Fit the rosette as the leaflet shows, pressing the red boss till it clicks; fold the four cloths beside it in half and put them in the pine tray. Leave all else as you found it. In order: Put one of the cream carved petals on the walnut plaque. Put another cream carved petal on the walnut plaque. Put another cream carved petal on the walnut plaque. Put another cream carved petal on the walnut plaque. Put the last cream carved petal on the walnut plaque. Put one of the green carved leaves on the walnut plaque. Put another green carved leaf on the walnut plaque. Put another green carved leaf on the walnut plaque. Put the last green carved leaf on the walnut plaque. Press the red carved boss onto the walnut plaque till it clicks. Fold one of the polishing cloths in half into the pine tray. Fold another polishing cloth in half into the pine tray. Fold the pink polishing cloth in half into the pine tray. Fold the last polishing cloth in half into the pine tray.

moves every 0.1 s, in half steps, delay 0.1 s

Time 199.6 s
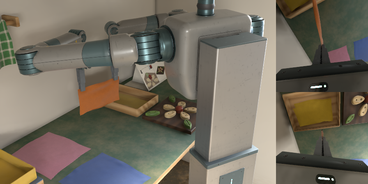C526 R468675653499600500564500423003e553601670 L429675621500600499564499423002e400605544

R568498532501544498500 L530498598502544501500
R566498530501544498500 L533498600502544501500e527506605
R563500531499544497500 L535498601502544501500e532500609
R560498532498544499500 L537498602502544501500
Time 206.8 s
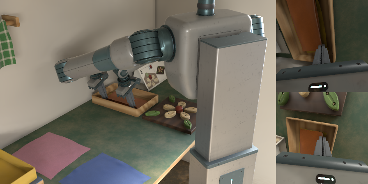C526 R490719658520594527445534423003e554627663 L449720687519594528446534423002e423634587

R503496499
L503496499
hold
L504496498
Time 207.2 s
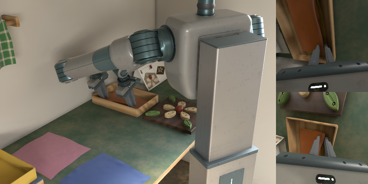C526 R490719658520594527445534423020e554627663 L449719687520594528446534423020e423634587

R502496497 L502496497
R500490496 L500490496
R498480492 L498480492
R495466490499500502500 L496464488497500501500
R493450486494500506500 L492448483492500505500
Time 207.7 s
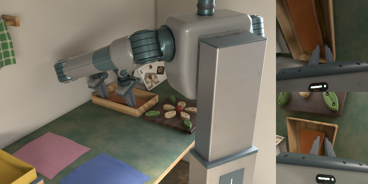C526 R490718657520594527445534423020e553626663 L449718687520594528446534423020e422633586

R492442483488498507503e515468521 L489442481487500509503
R494444484485494509500e517466525 L491444477486496510500
R496444483482490513505e528470530 L488444471482490513505
R496436481479486515500 L483434460477486514500
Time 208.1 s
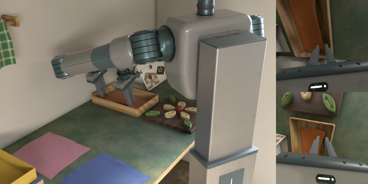C526 R488711655517596524445529422023e555622667 L447711684517596524445529422023e420628586

R500438486477478514500 L478436453477478514500
R506454499482470510500 L481454452481470511500
R511474512487462506503 L484474451487464506500
R514484519491460503500 L486484455491460503500
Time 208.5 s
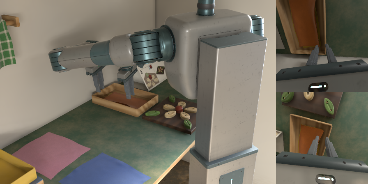C526 R488700653507599512453514413028e562617672 L444700677507599512453514413029e418621587

R512486522493458503500 L489486455493458503503
R511486524493460503500 L491486454493458503500
R510488525493460503500 L494486454492460502500
R508488524492460502500 L494486454492460502500
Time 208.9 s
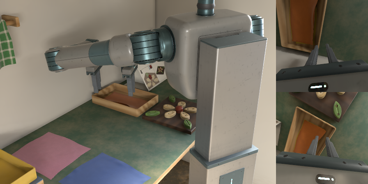C526 R489698657502600509476509403031e568615676 L441698669502600509475509403032e415619582

R505488525493458500503 L497486453493460500503
R503486525493458500500 L499486454493458500500
R501486524493458500500e506486506 L501486453493458500500
R499486523493460500500e504486505 L504486453493458500500
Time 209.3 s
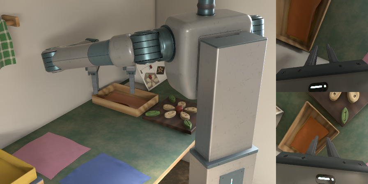C526 R490696661500600505496505400034e571614678 L440696663500600505496505400035e412618578

R498488522494464501500 L506488457493464500500
R498490518496470500500 L507490464494470498500
R499492513497478501503 L506492475496480500500
hold
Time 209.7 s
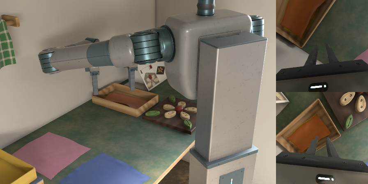C526 R489694665500600500521500402034e572612679 L440694654500600501521501402035e410618574

L503496495498496499500
hold
hold
hold
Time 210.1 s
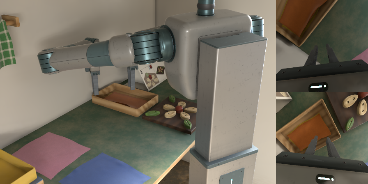C526 R489694666500600499527500404037e572611679 L441694653500600500526500404035e410618574

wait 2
B500500503
B500500511
B500500523
B500500535
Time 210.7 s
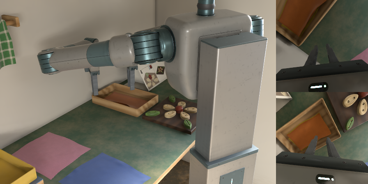C526 R488694665500600500528500404037e571611679 L440694652500600500527499404035e410618572

B500500547
B500500557
L502498497 B500500566
B500500572
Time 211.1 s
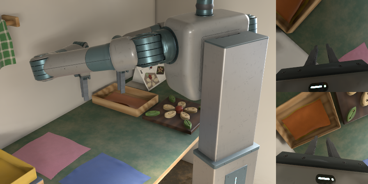C526 R472694654500600499540500408037e553611678 L426694634500600500539499408035e407618552

B500500577
B500500580
B500500582
B500500581
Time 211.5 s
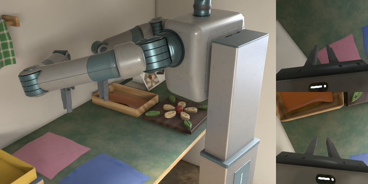C526 R453694634500600499556500417037e524611672 L412694606501600500556499417035e409618516

B500500577
B500500571
B500500564
B500500556
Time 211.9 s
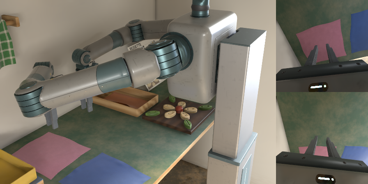C526 R434694602500600500575500434037e496611659 L401694565501600500575500434035e419618482

B500500546
B500500534
B500500521
B500500509
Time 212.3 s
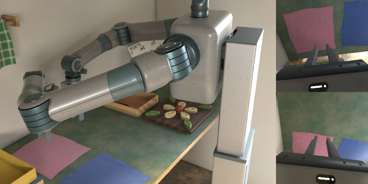C526 R427694583500600500583500445037e481611648 L399694541501600500583500445035e428618462

hold
hold
hold
hold
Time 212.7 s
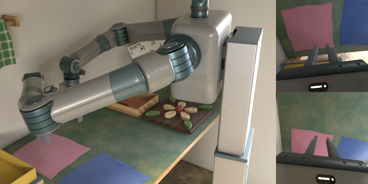C526 R426694581500600500584500446037e479611647 L399694539501600500584500446035e430618460

hold
R494510502 L494510502
R486526504 L485526504
R475548507500502500500 L471548508500502500500
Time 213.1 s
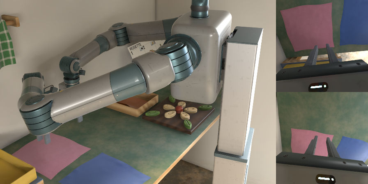C526 R426694581500600500584500446037e479611646 L399694539500600500584500446035e430618460

R465564508 L461562509
R458574507 L457572508
R456576506501502502500 L453574509501502502500
R456576506 L453574509
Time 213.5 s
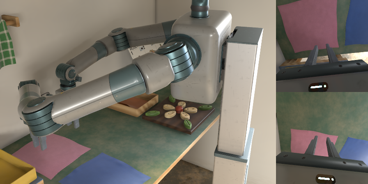C526 R421702582501600499584499446037e479618641 L394702540501600500584499445035e429622464

R458572507501502502500 L455572508
R464562506501502502500 L460562507501502502500
R472550505 L471550506
R484538502 L483538505
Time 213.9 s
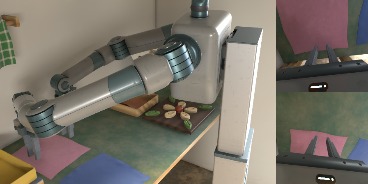C526 R414715583501600500583499445037e478625633 L385715541501600500583499444035e429628471

R495532504e499516475 L495530504
R501524502 L501524502
R502518501 L502518499
R502512501 L502512499
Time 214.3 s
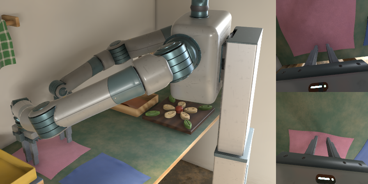C526 R410723583500600500583500444037e478629629 L382723542501600500583500444035e430631475

R502508499 L502508501
hold
R502502501500500500497
R502502501500500500496
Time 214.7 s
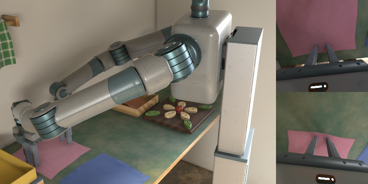C526 R410725583500600500583500444037e478629628 L382725542500600500583500444035e430632475

R502502501500500500509
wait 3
R502502501500500500490
hold
R502502501500500500507
